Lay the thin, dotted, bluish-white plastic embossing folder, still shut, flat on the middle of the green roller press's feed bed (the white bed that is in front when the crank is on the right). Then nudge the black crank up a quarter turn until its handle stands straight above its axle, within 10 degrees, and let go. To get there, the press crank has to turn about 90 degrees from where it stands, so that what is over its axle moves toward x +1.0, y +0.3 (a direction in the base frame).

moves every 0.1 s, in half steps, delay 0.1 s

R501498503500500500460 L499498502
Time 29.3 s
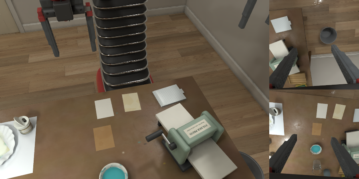C549 R465583354500600500597500524080e447521399 L591584386500600500597500524080e585521434

R522510502498502492460
R558526500495506478460
R591542501491510464460e490554508 Le499500495
R607552504491514457460e487568513
R613552507490516454460e488574523 Le499498495
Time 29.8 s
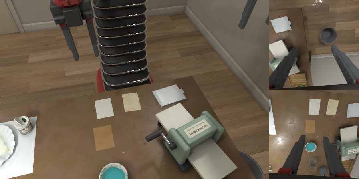C549 R473588353511599498597490521034e446526399 L591584386500600500597500524080e585521434

R614552512491518453500e494594529 Le499498495
R601544514492518458500e503594530
R579532512493514465500e508586530
R561520511493510473500e522586525
R546516509495508478500e545594522
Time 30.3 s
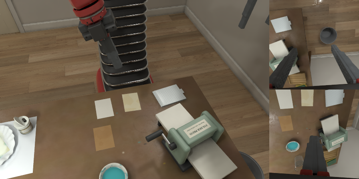C549 R492597355535593491593466512000e446541404 L591584386500600500597500524080e585521434

R540516508495510481500e561594523
R539524512500510481500e572592524
R546534516500514477500e582592531 L500498504
R557542522501516475500e594590542
R567552528500520469500e605594554
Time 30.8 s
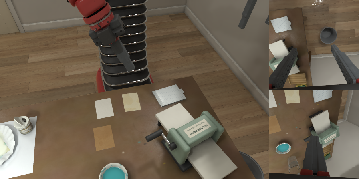C549 R501601356547587485588453507000e456558410 L591584386500600500597500524080e585522434

R575560538500524465500e611594571
R579568547501526463500e610604580
R579574555502530462500e596614588 L499498502e499492495
R577580562501530463500e581622598 Le498496496
R574582568500530465500e569618614
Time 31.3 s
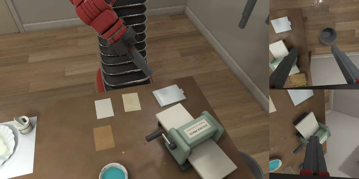C549 R516612363564573477574433493000e476577423 L591584386500600501597500524080e585521434

R570582577502530466500e559614631
R566580584502532466500e554602644
R562576591502534466500e542600656
R557576599501532468500e536586666
R544560587499528474500e523570644
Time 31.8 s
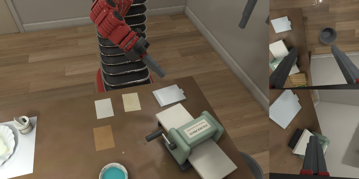C549 R529628378573557463553418479000e488598447 L591584386500600500597500524080e585521434

R527538560499518483500
hold
hold
hold
hold
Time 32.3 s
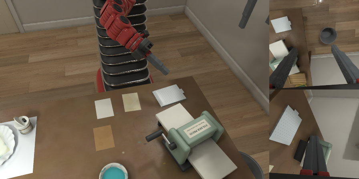C549 R533634387574550455543413474000e491607466 L591584386500600500597500524080e585522434

hold
hold
hold
R498496503
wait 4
R497502501 L498502503
R497516501e499518497 L496516502e498514499
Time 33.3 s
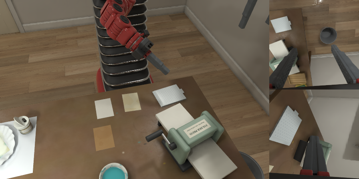C549 R533634387574550455543413474000e491607467 L591584386500600500597500524080e585522434

R497534501e499536497 L498534503e499532497
R499550502e499552497 L499550502e499550497
R499558502e499558497 L499558502e499558497
R499556502e499558497 L497556501e499556497
R499542502e501548498 L496542502e499546497
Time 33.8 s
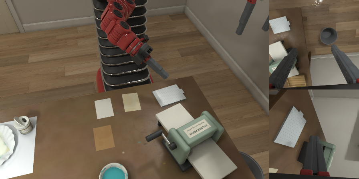C549 R533640387574550455543413474000e491613467 L591589386500600500597500524080e585528434

hold
L499508502
hold
hold
hold
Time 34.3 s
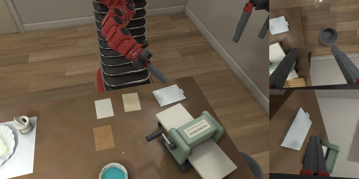C549 R533646387574550455543413474000e491619467 L591596386500600500597500524080e585534434

hold
R508518495
R516538489
R522558487
R517564487501502498500
R510560492
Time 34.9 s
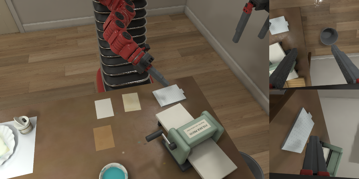C549 R535650386574550456543413474000e491621466 L591596386500600500597500524080e585534434

R502548497
R499530502500504500500
R497514505499508502500
R496504514500520500500
R493504524502534501500e527494575
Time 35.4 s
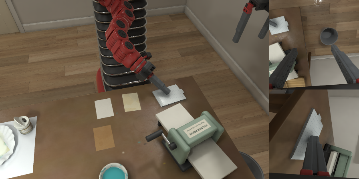C549 R537660385574549454542413474000e490625466 L591596386500600500597500524080e585534434

R491504530502544501500e530492597
R491506534502550501500e528492605
R491504534501552503500e527488603
R491504534501552503500e530474597
R488506535501552503500e535460589
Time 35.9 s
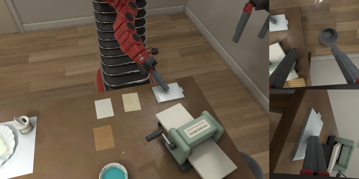C549 R536660389560550437533413463000e495623482 L591596386500600500597500524080e585534434

R490506536502552501500e533464578
R490506536502550501500e528472566
R493506535502546501500e521486555
R497504533502542501500e518492544
R502504532502538501500e514502534
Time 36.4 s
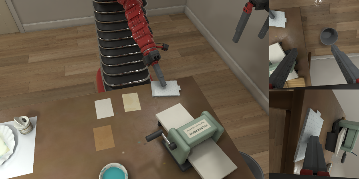C549 R534660395537550422521413454000e500618498 L591596386500600500597500524080e585534434

R500494523498526499500
R498482515492508498500e492510521
R492476514486490496500e469522524
R485470514480478495500e437552523
R471472529473472491500e394584530
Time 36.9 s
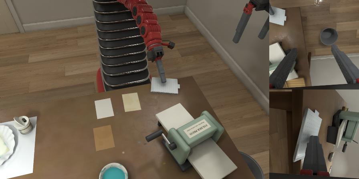C549 R534659399523547415512412454000e500619504 L591596386500600500597500524080e585534434

R455472543468468488500e346604531
R442480561465464484500
R431490575465462484500
R440502573466462482500
R451518562467462480500
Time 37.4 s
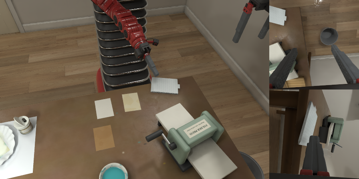C549 R526655406542531415513405472000e471636509 L591596386500600500597500524080e585534434

R467532543473464479500
R476538525476464481528 L499498502
R484538511481466484500
R490528501485468486500
R496520495490476489500
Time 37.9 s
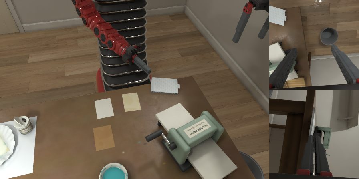C549 R519660415566507425504400495011e442646504 L591596386500600500597500524080e585534434

R499510495494484494500
hold
hold
hold
hold
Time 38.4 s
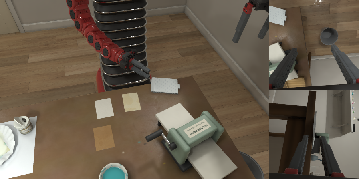C549 R519662415574501433500400499028e436648496 L591596386500600500597500524080e585534434

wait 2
R501498498
R509498482498494499500
R520498463498488499500
R528500454
R532498458500492500500
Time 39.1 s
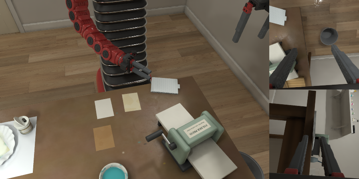C549 R520662412576500435500400500028e436648493 L591596386500600500597500524080e585534434

R526496472
R518498485
R508500495
hold
hold
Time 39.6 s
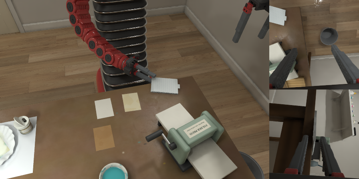C549 R525663407578500438500400500028e438648484 L591596386500600500597500524080e585534434

R500498500500500500472
hold
hold
hold
hold
hold
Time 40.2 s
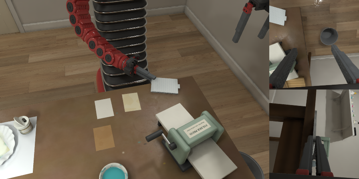C549 R525663406578500438500400500005e439648484 L591596386500600500597500524080e585534434

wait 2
R497488501
R497478501500502500500
R497466498500514500500
R496458495500526500500
R496454491500538500500
R494452487500542500500
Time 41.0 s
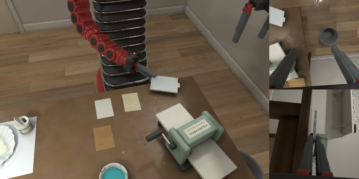C549 R525659406575501434500400499005e440648487 L591596386500600500597500524080e585534434

R493454480501544498500
R491456476501542498500
R490464473502542501500
R493464473502542501500
R494466471502544501500
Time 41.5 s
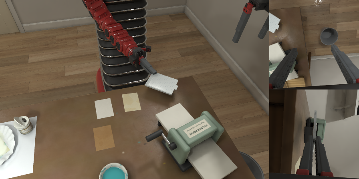C549 R524651402550502414500400498005e461646503 L591596386500600500597500524080e585534434

R495470469500544500500
R498476468502544501500
R500476465500542500500
R503476460500542500500
R503474455500542500500
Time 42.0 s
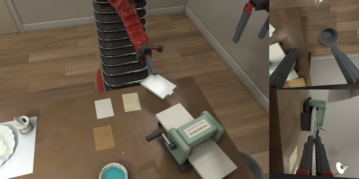C549 R523646396522503403500400497006e490631509 L591596386500600500597500524080e585534434

R502472450498542499500e586444438
R502476450499540497500e563470433
R499486462501530498500e536492447
hold
R496504495502506501500
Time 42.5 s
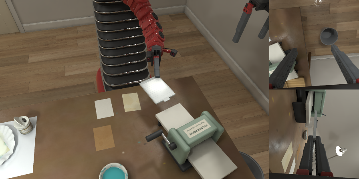C549 R524642387497503400499400497005e507620498 L591596386500600500597500524080e585534434

hold
R496500502
hold
R500498496
R516498470
R533498441e508516428
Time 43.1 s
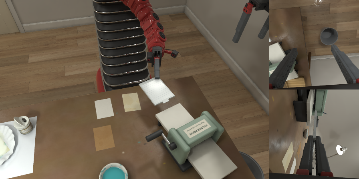C549 R524643387495504400499400496005e508621497 L591596386500600500597500524080e585534434

R546498416e505522398
R552502405e496526379
R549510410e486524375
R544514419e478518373
R536520433e474510372
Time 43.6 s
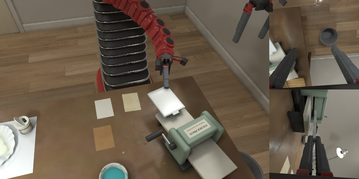C549 R532642372493503400499400497005e509624479 L591596386500600500597500524080e585534434

R523522451e473504393
R509524470502498504517e481502426
hold
R500508496
hold
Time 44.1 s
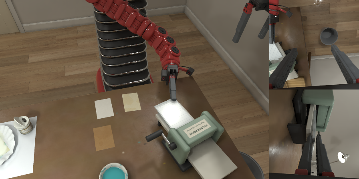C549 R537646363494503400500400497015e505625461 L591596386500600500597500524080e585534434

hold
hold
hold
R498496503
R499494521499500497500
R500494539
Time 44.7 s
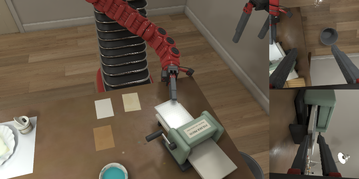C549 R537647363494504400500400496022e505625460 L591596386500600500597500524080e585534434

R500490547
R499488544500498500500
R492482525498490499500
R482484510498482499500
R472488500500474500500
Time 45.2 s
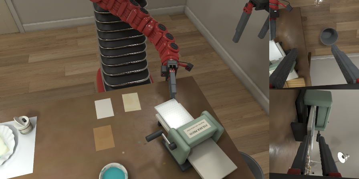C549 R538646369496504400499400496022e508626472 L591596386500600500597500524080e585534434

R465492496499466502500
R461492491499460502500
R462492489499454502500
R467488485500452500500
R473484484500450500500
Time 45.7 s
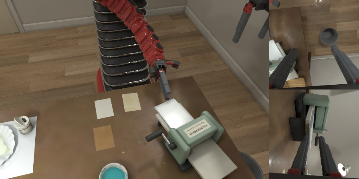C549 R532645368515504401500400496022e500632480 L591596386500600500597500524080e585534434

R480484483500452500500
R490484482498456499500
R500486477
R511490469
R520492458500494500500
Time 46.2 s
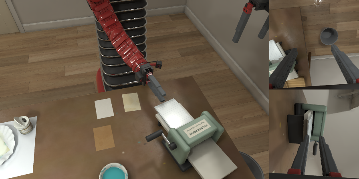C549 R528643365545504411501400497022e476643470 L591596386500600500597500524080e585534434

R525496454
R520496463
R511498478
hold
R496496502
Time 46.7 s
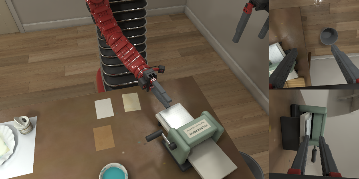C549 R532643357549503413501400497022e476642461 L591596386500600500597500524080e585534434

R488498512
R468500514
R439502501503500502500
R413504483507500504478
R403512460511500504500
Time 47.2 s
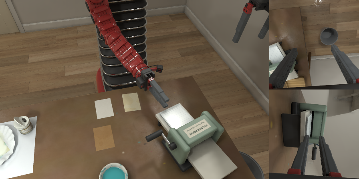C549 R529643358549504413502400497022e473643462 L591596386500600500597500524080e585534434

R409518441513500505500
R432520419513500505500
R458518403512500507500
R492512393512500507500
R515502402510502506500
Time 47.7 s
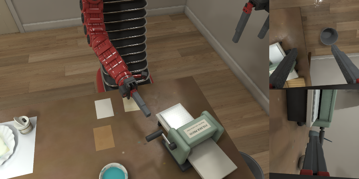C549 R514646346549512414505401489000e459640450 L591596386500600500597500524080e585534434

R517500433
R512500465
hold
hold
hold
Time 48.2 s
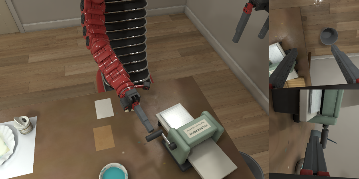C549 R516647333548517414508401485000e462635438 L591596386500600500597500524080e585534434

hold
hold
R511500486
R520500470
R520488470
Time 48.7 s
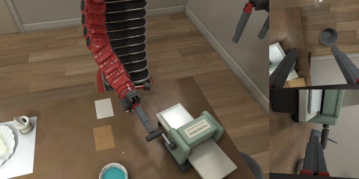C549 R517647332548517414508401485000e462634437 L591596386500600500597500524080e585534434

R512472479
R505460491501500503500
R502452497
R501444494
R504436489
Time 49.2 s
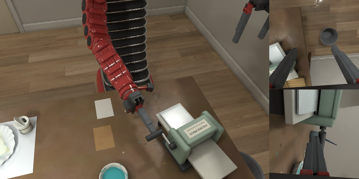C549 R519644329548519415509402483000e464631433 L591596386500600500597500524080e585534434

R510438483
R513444478
R517450471
R520456467
R522464464
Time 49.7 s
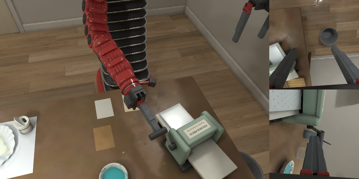C549 R520634325548519414509402484000e466627430 L591596386500600500597500524080e585534434

R524472463
R526478460
R525486462
R520494470
hold
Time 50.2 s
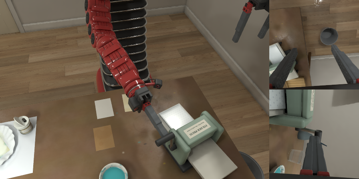C549 R524629319548517414508402485000e471622424 L591596386500600500597500524080e585534434

hold
hold
hold
hold
R495504513499494497500
R486502531498488496540
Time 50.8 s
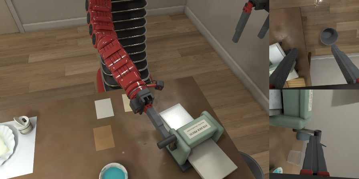C549 R525629317548517414508401485000e473621422 L591596386500600500597500524080e585534434

R468494560494484494540
R455478583491482492540
R450464598489482491540e413538564
R454458596489482491540
R470466573492486493538
